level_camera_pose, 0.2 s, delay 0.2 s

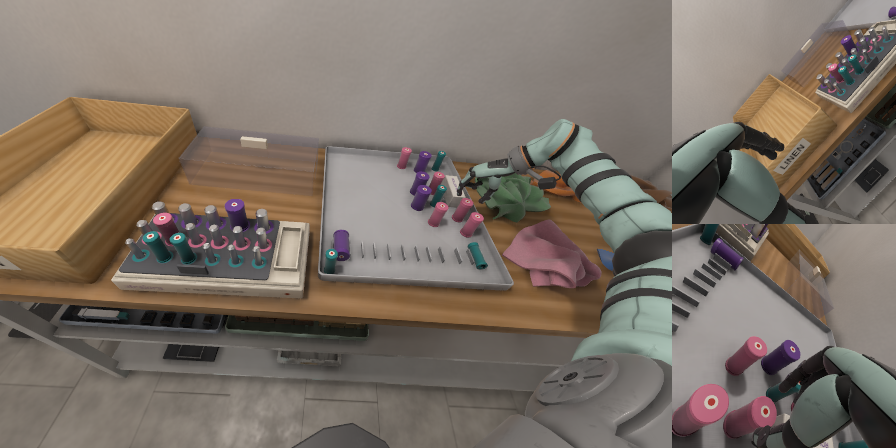R 385 411 508, 0 100 0, -91 0 41, 27, tips 13 12 105, 13 66 106, 5 37 62. L -538 204 25, 0 100 0, -6 0 -100, 81, tips 13 10 103, 18 -89 104, 3 -90 105. Base. Head -27 37. Camera 1299, 7 73 68, 100 -9 0
R596603377500600500409500541027t500500500i500500500m500500500 L365551256500600500494500400081t500500500i500500500m500500500 B500500500 E500500

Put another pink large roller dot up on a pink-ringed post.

R596609377500600500409500541027 L366551256500600500494500400081
